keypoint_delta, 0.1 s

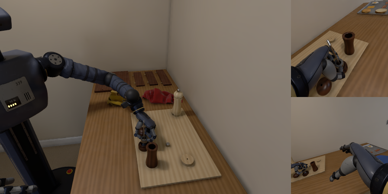R -280 366 228, 58 56 60, 81 -36 -46, 96, tips 15 -12 123, 21 106 124, 4 106 125, -13 107 122, -28 104 102. L -12 619 612, -17 91 -37, -91 0 41, 17, tips 17 -25 107, 17 -68 108, 7 -45 63, -10 -43 56, -22 -41 51. Base. Camera 1537, 0 52 85, 100 1 0

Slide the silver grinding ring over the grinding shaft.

R500500500 L501502502511497489484497501t500496498i501505498m500501500r500500500l501501501 B500500500
